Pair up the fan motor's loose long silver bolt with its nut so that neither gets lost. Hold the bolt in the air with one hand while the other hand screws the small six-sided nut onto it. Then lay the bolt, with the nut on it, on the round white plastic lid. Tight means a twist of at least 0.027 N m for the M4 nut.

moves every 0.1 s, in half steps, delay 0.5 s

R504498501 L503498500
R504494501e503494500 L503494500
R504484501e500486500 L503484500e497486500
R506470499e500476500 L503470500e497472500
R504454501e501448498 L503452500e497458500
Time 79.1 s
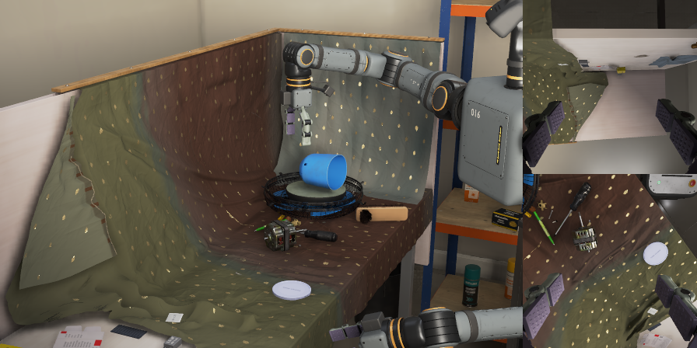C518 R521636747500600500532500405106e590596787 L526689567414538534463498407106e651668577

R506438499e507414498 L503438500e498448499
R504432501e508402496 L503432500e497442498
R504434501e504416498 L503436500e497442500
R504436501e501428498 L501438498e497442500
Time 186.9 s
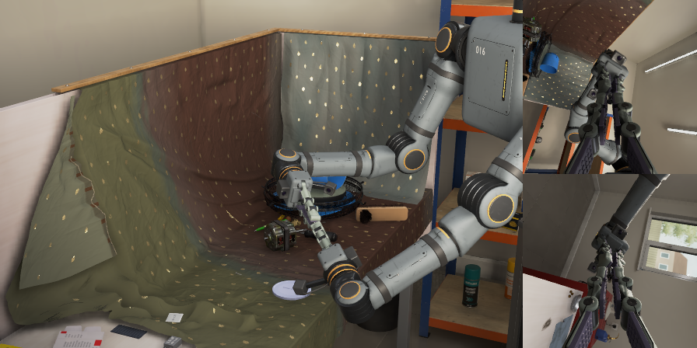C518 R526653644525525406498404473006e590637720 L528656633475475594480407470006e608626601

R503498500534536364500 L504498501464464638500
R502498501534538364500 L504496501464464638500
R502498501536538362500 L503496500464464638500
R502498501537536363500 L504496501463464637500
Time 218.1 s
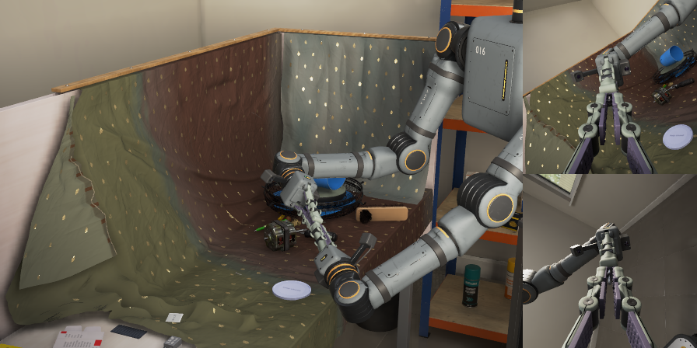C518 R526653643524524406458590513006e591637719 L528656633475476594562571534006e608626601

hold
hold
R502498501489488542500 L504498501511512458500
R502498501477476587500 L504498501522524415500
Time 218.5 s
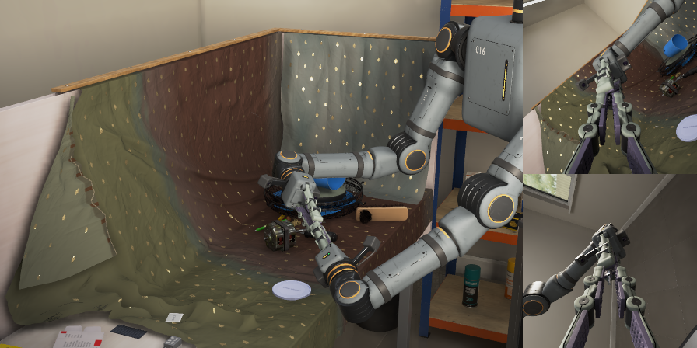C518 R526653643524525406463592515013e591637719 L528656633475476594558573535006e609626601

R502498501468466620500 L504496501532532380500
R503498500465464633500 L503496500535534369500
R503498500464464635500 L504496501535536367500
R503498500464464638500 L504496501536536365500
R503498500464464638500 L504496501536536365500
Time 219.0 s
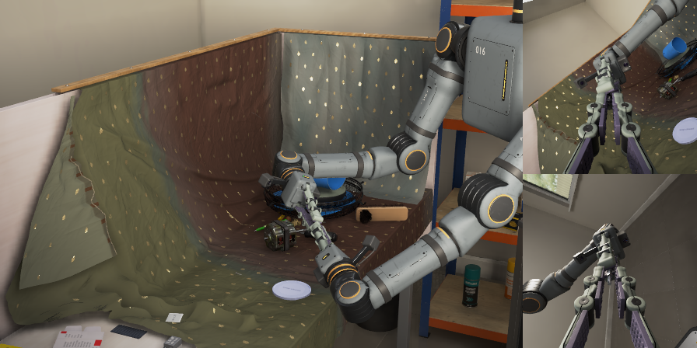C518 R526653643524525406446584508013e591637719 L529656633475476594572560534006e608626601

R502498501464464638500 L504496501536536365500
R502498501464464638500 L504496501536536365500
R503498502466464636500 L504496501537536363500
R503498500466464636500 L504496501536536362500
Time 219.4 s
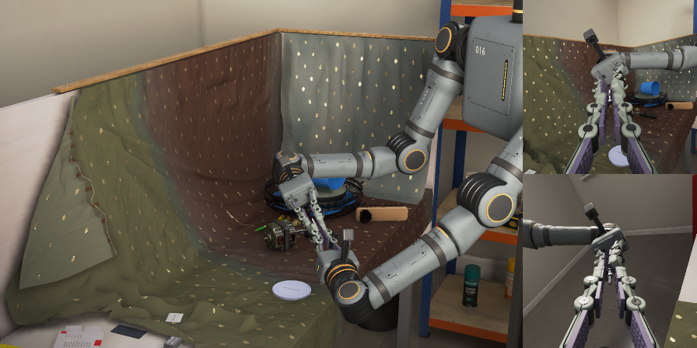C518 R526653643525524406405523481013e590637719 L528656633476476594597488522006e608625601

R503498500466462636500 L504496501536536362500
R503498500464462638500 L504496501536536365500
R502496501464462638500 L504496501536536365500
R502498501463464637500 L504496501536536365500
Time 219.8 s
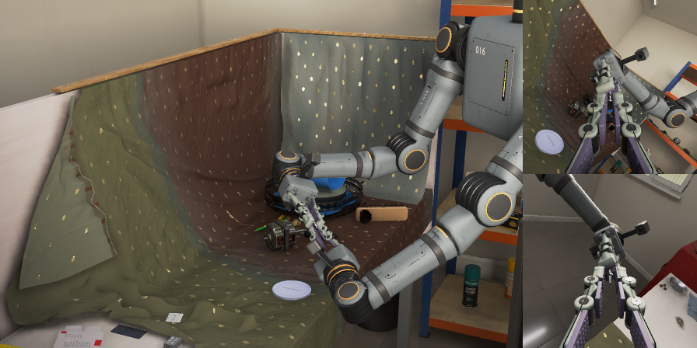C518 R526653643524525406423447466013e590637719 L528656633476475594562421495006e607625600

R502498501463464637500 L504496501537536363500
R503498500464464638500 L504496501536536362500
R503498500464464638500 L504496501536536362500
R503498500466464636500 L504496501536536365500
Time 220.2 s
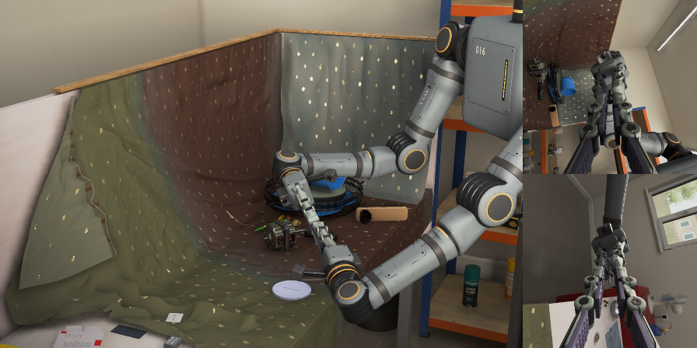C518 R526653643525525406491405472013e590637719 L528656633476475594487405471006e607625601

R503498500466464636500 L504496501536536365500
R502498501466464636500 L503496500536534365500
R502498501464464638500 L503496500536536362500
R503498502464464638500 L504498501536536362500
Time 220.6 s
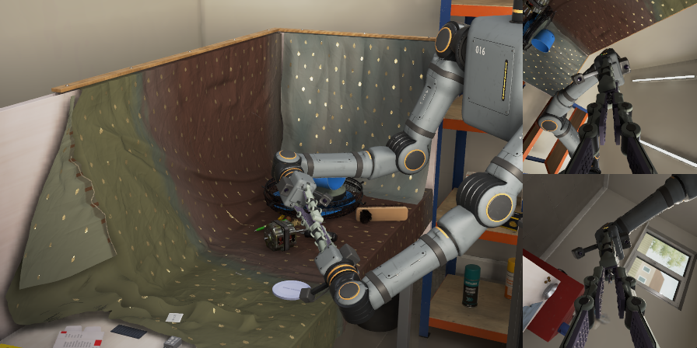C518 R526653643524525406565424496013e590637719 L528656633475475594421450466006e608626601

R504496501464464638500 L504496501537536363500
R503496500464464638500 L504496501536536365500
R503498500464464638500 L504496501536536365500
R503498500464464638500 L503496500534536364500
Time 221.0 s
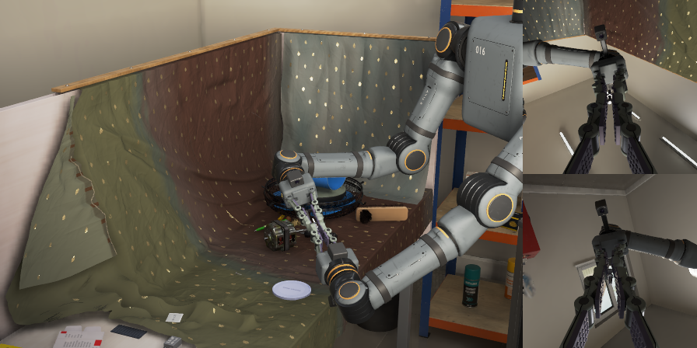C518 R526653643524525406597491522013e591637719 L528656633475475594405526482006e608626601

R502498501466466629487 L503496500532534370500
R502498501475474595500 L503496500524524406500
L504498501514512447500
hold
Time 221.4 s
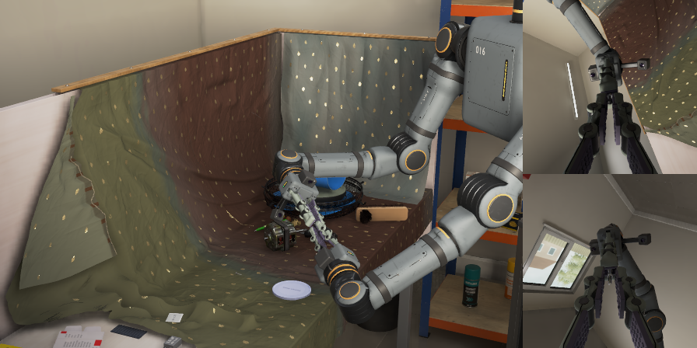C518 R526653643524525406568565534013e591637720 L529656633475475594450586510006e608626601

hold
R503498500
hold
hold
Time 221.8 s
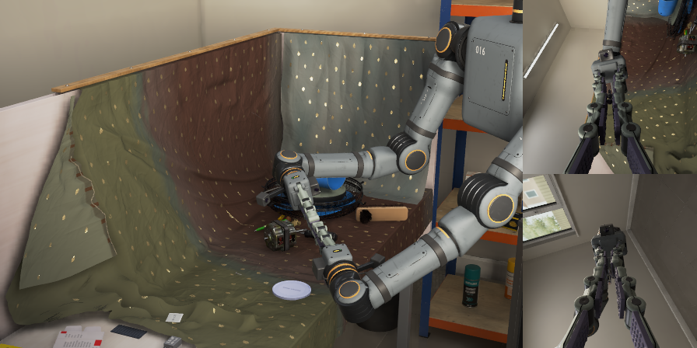C518 R526653643524524406513595528007e591637720 L528656633475476594508596527006e608626601

L504496501500502500500
R503498500499500502500
hold
L503496502500500500500
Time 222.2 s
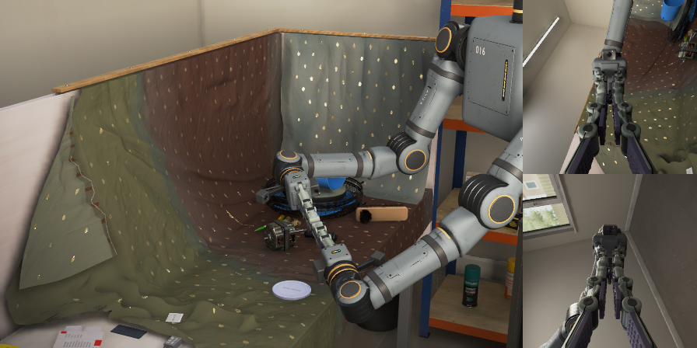C518 R526653643524525406511595528006e591637719 L528656633475476594511596528006e609626601

hold
hold
R503498500511512458500 L503496502489488542500
R503498500523522413500 L504496501477478587500
R503498500532532380500 L504496501468468620500
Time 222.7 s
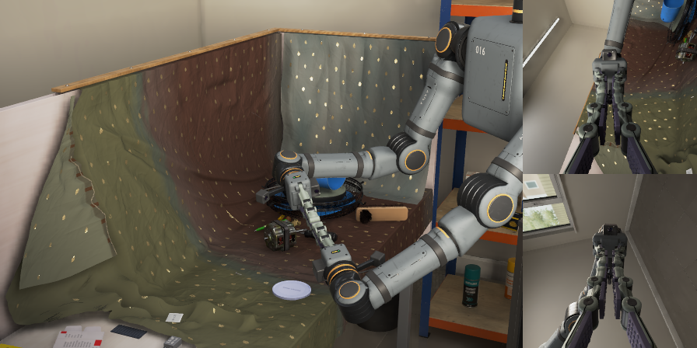C518 R526653643524524406511596527006e591637720 L528656633475476594511596527006e608626601

R503498500536534368500 L504496501465466633500
R503498500536536365500 L504496501464464635500
R503498500536536362500 L504496501466464636500
R503498500536536362500 L503496502466464636500
R503498500536536362500 L503496502466464636500
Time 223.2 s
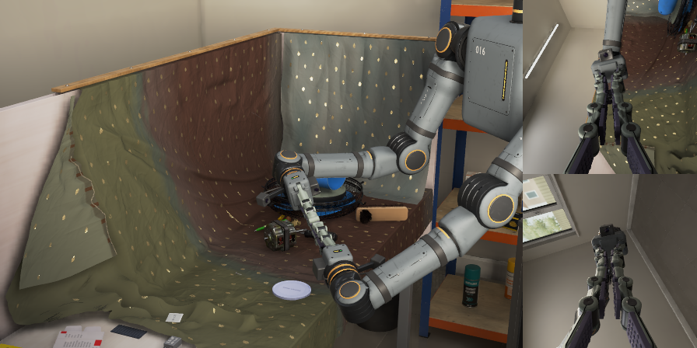C518 R526653643524524406538587532006e591637720 L528656633475476594483596520006e609626601

R503498500536536365500 L502496501463464637500
R503498500536536365500 L503496500463464637500
R503498500536536365500 L504496501463464637500
R503498500536536362500 L504496501463464637500
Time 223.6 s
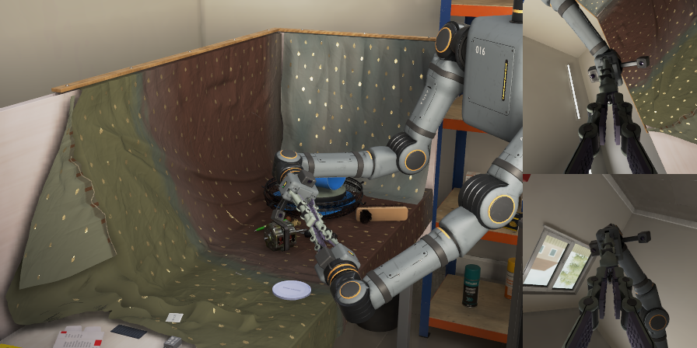C518 R526653643524525406591528531006e591637719 L529656633475476594419559494006e609626601

R503498500536536362500 L504496501463464637500
R503498500536536362500 L504496501466464636500
R503498500536536362500 L503496500466464636500
R503498500536536362500 L503496500464464635500
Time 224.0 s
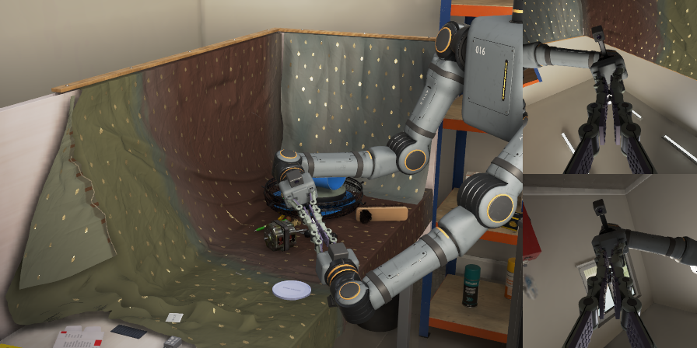C518 R526653643524525406587451509006e591637719 L528656633475475594406484471006e608626601

R503500500536536362500 L503496500463464637500
R503500500536536365500 L504496501463464637500
R503498500536536365500 L504496501463464637500
R503498500536536365500 L503496502463464637500
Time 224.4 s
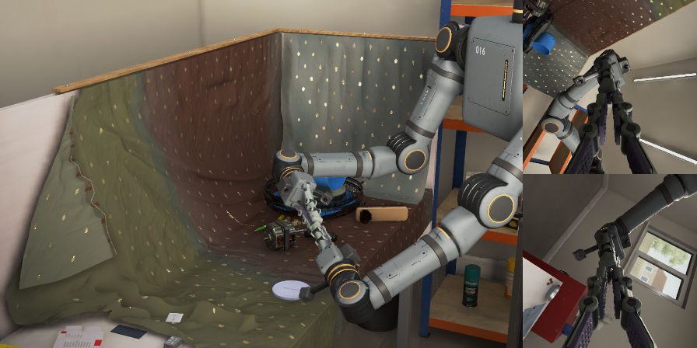C518 R526653643525525406527405482006e590637719 L529656633475475594452419466006e608625601

R503498500536536362500 L503496502464464638500
R503498500536536362500 L503496502464464638500
R503498500536536362500 L503496502466464636500
R503498500537536363500 L504496501464464635500
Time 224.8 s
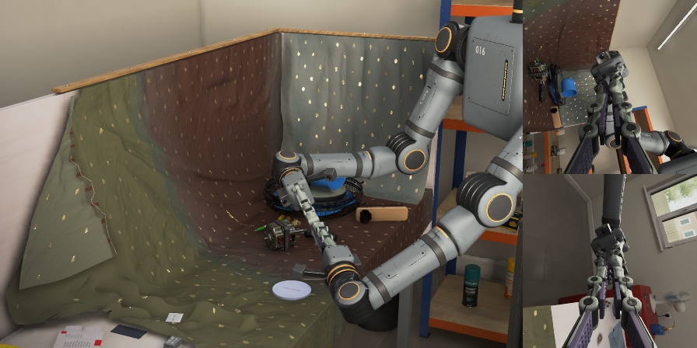C518 R526653643525525406450420466006e590637719 L528656633476475594529406483006e608625601

R503498500537536363500 L504496501464464635500
R503498500536536365500 L504496501463464637500
R503498500534538364500 L504498501464464638500
R503498500534536371500 L503498500465466631500
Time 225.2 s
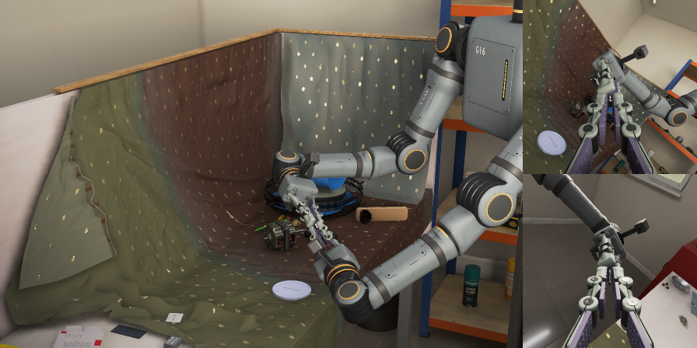C518 R526653643525524406405487472006e590637719 L528656633476475594588453510006e608625601

R503498500525526405500 L502498501476476594500
R503498500514514447510 L503496502486486553500
R503498500506504479507 L504496501
hold
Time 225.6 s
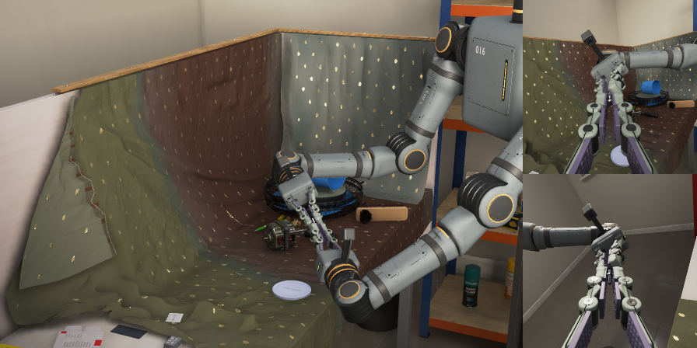C518 R526653643525524406421561495006e590637719 L529656633476476594590529531006e608626601

hold
hold
hold
hold
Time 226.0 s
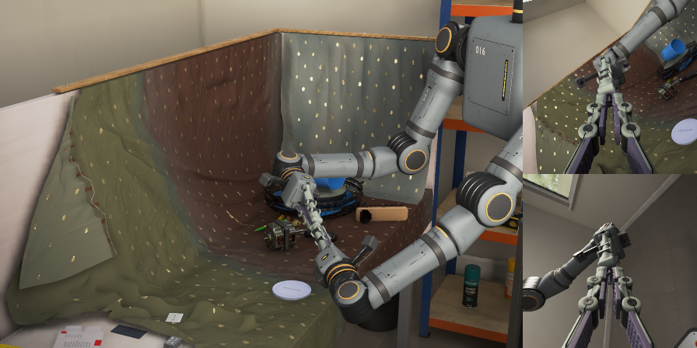C518 R526653643524524406462591514007e591637719 L528656633476476594560573534006e608626601

R503498500488490544500 L503496500511510458500
R503498500477478587500 L504496501522522415500
R503498500468468620500 L504496501532532380500
R503498500464464632500 L504496501536534368500
R502498501464464635500 L503496502536536365500
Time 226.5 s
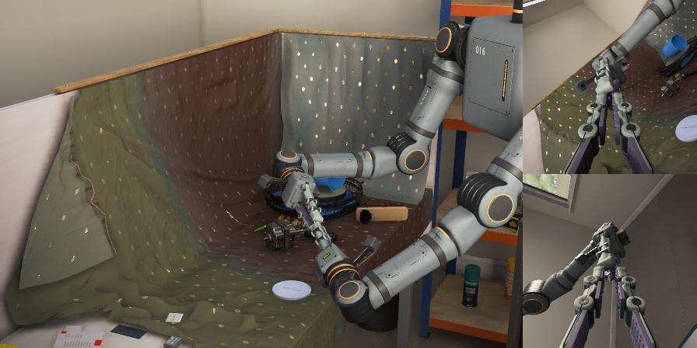C518 R526653643524525406463592515013e591637719 L528656633476476594559573534006e608626601

R502498501464464638500 L503498502536536365500
R502498501464464638500 L504496501536536365500
R503498500464464638500 L504496501534536364500
R503498500466464636500 L506496499534536364500
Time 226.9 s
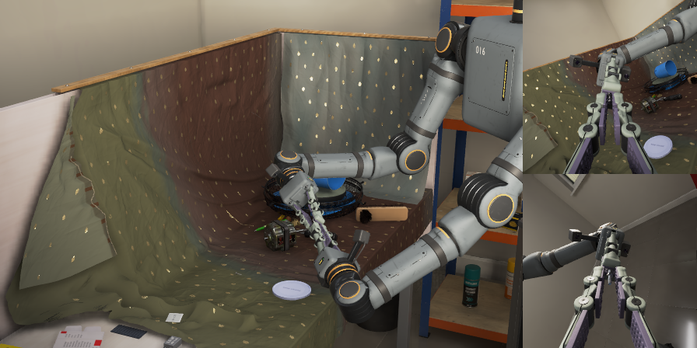C518 R526653643524525406419559495013e591637719 L529656633475476594591526531006e608626601

R503498500466464636500 L504496501537536363500
R503498500466464636500 L504496501537536363500
R503498500464462638500 L504496501537536363500
R503498500464462638500 L504496501537536363500
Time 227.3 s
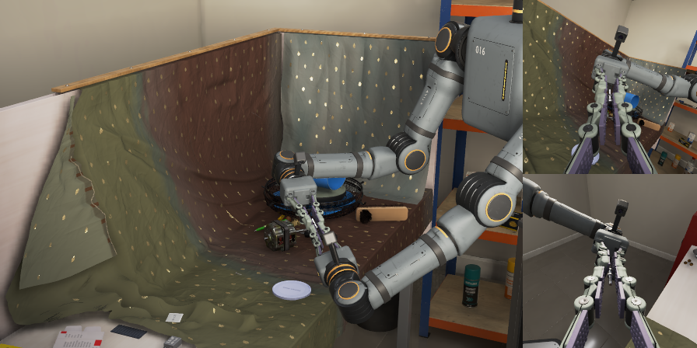C518 R526653643525524406406484471013e590637719 L528656633476476594586450509006e608626601

R502498501464462638500 L504496501536536365500
R502498501464464635500 L504496501536536365500
R502498501464464635500 L503496500536536365500
R503498500464464638500 L504496501536536362500
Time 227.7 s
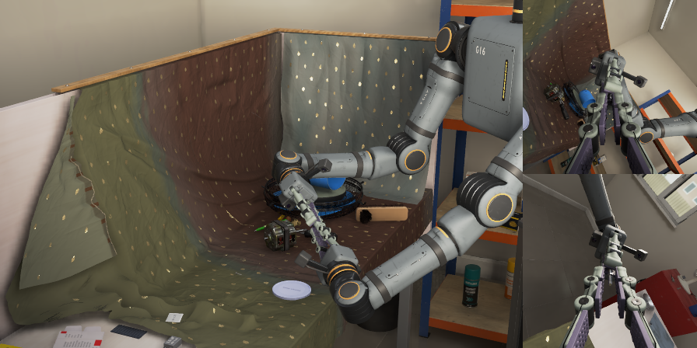C518 R526653643524525406452419466013e590637719 L528656633476475594526405482006e608625601

R503498500464464638500 L504496501536536362500
R503498500464464638500 L504498501536536362500
R503498500466464636500 L504498501537536363500
R503498500466464636500 L503496500537536363500
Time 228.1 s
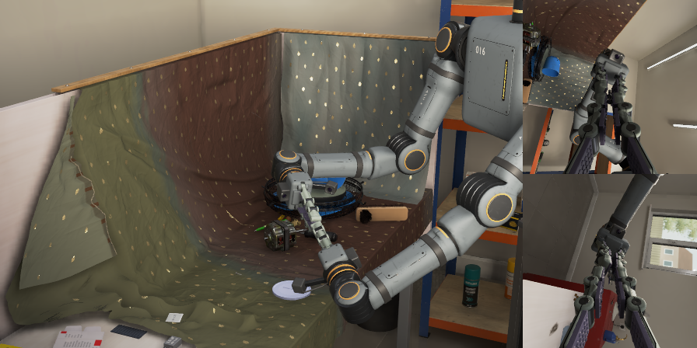C518 R526653643525525406529406482013e590637719 L528656633476475594449421466006e608625601

R503498500464464638500 L503496500536536365500
R503498500464464638500 L504496501534536364500
R502498501464464638500 L504496501534536364500
R502496501464464638500 L504496501536536362500
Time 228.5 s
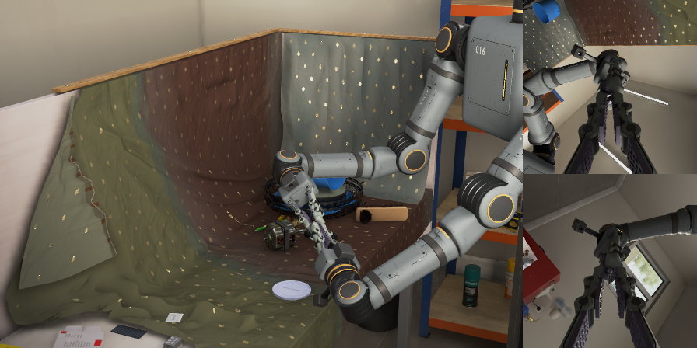C518 R526653643524525406588453510013e591637719 L529656633475475594405488472006e608626601

R502498501466464636500 L504496501537534363500
R503498500466464636500 L503496500537534363500
R503498500466466629487 L504498501534534371500
R503498500475474595500 L504498501524524406500
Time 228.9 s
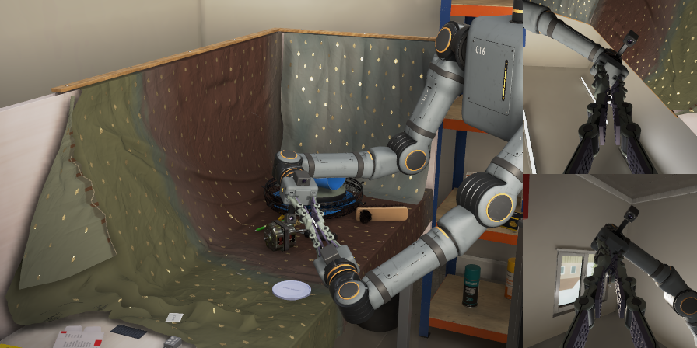C518 R526653643524525406590531531013e591637719 L528656633475476594422562496006e608626601

R503498500485484554500 L504498501513514449500
hold
hold
L504496501501500498500
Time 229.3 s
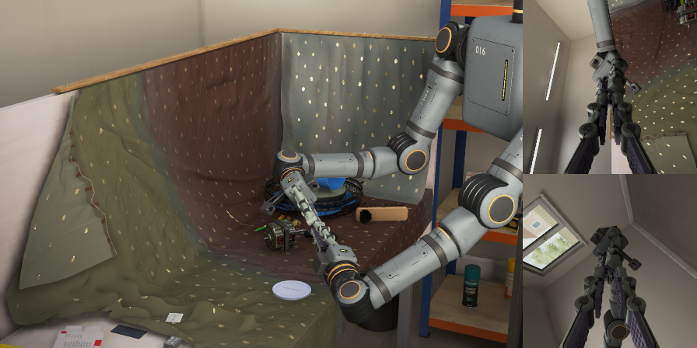C518 R526653643523525406535588532013e591637719 L528656633475475594488597522006e609626601

hold
hold
hold
hold
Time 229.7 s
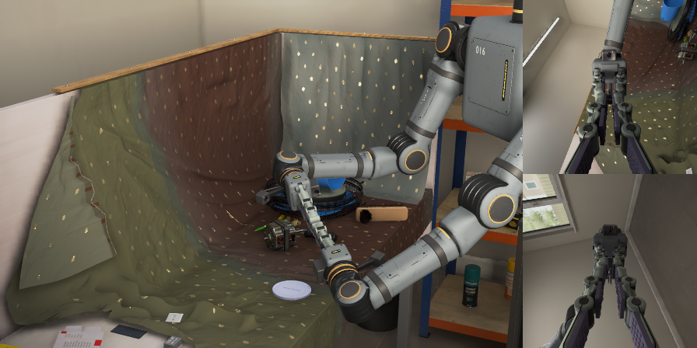C518 R526653643524524406511595528013e591637719 L529656633475476594511595528006e609626601

hold
R502498501511512458500 L502496501489490542500
R502498501522524415500 L502496501477478587500
R503498500532532380500 L503496500467468622500
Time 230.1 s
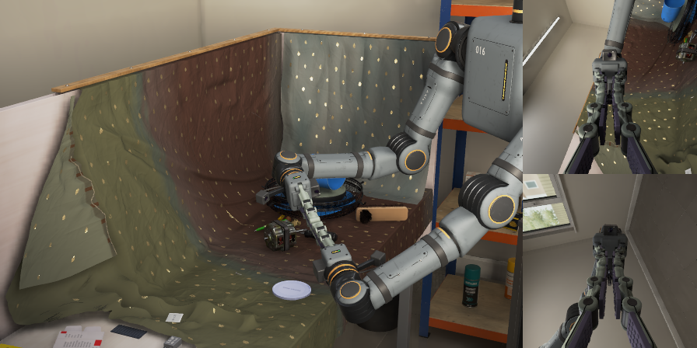C518 R526653643524524406511595528006e591637719 L529656633475476594512595528006e609626601

R503498500536534368500 L504496501464464632500
R504498501536536365500 L504496501464464635500
R504498501537536363500 L504496501464464635500
R503498500536536362500 L504496501466466636500
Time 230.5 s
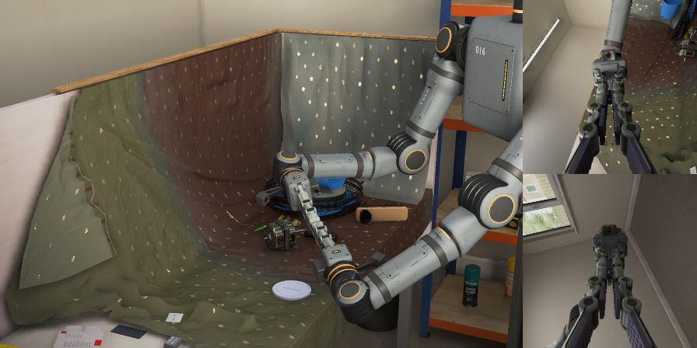C518 R526653643524524406530590531006e591637719 L528656633475475594493597524006e608626601

R503498500536536362500 L504496501464464638500
R503498500534536364500 L503496500464464638500
R503498500536536365500 L503496500463464637500
R503498500536536365500 L504496501463464637500
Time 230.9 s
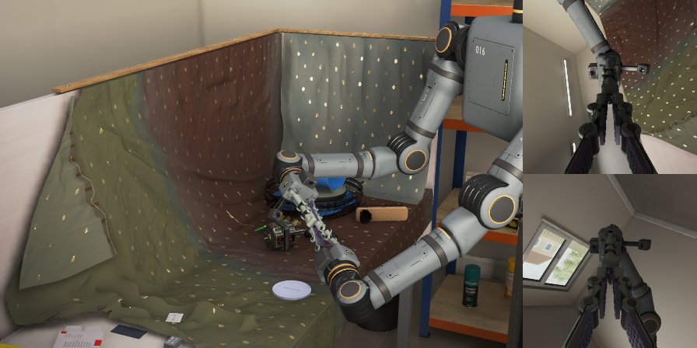C518 R526653643523525406587537532006e591637719 L528656633475476594426567498006e609626601

R503498500536536362500 L504496501463464637500
R503498500536536362500 L504496501464464638500
R502498501536536362500 L504496501464464638500
R502498501534536364500 L504496501464464638500
